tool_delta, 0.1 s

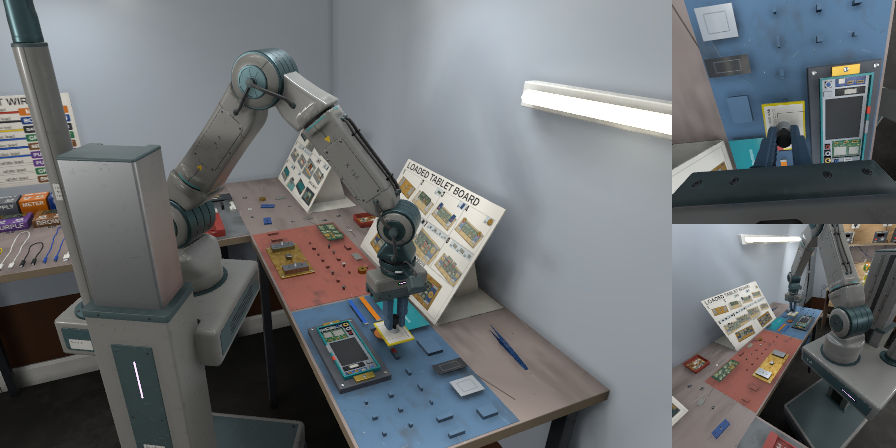R 117 563 765, 1 100 2, -94 2 -33, 17. Base. Camera 636, 0 41 91, 100 0 0

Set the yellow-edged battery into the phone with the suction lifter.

R491549500501499499483 B500500500
